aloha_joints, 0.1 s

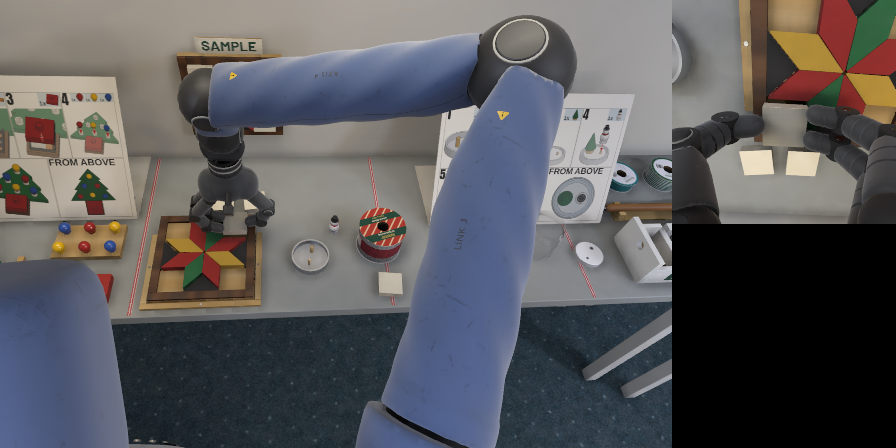R joints 116 8 -109 111 -67 19 85, 615 130 46, 0 0 -100, -31 95 0, 41, tips 0 -32 159, 15 31 160, -15 31 160. Torso joints 505. Base. Camera 78 -155 859, 59 8 -80, 23 -97 7
[2.026, 0.139, -1.895, 1.940, -1.170, 0.324, 1.481, 0.27, 0.000, -0.032, 0.159, 0.015, 0.031, 0.160, -0.015, 0.031, 0.160, 0.505, 0.000, 0.000, 0.000]

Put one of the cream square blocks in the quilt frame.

[2.018, 0.138, -1.898, 1.940, -1.168, 0.315, 1.486, 0.17, 0.000, -0.025, 0.156, 0.015, 0.026, 0.159, -0.015, 0.025, 0.158, 0.505, 0.000, 0.000, 0.001]
